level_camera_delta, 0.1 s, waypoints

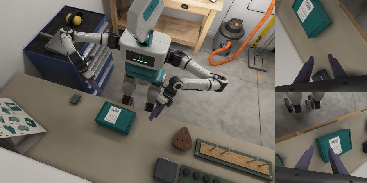R -240 960 598, 34 91 -24, 63 -41 -65, 50. L 123 971 413, -41 81 -43, 59 59 55, 50. Base. Camera 1151, 2 85 52, 100 -3 0

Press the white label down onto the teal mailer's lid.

done
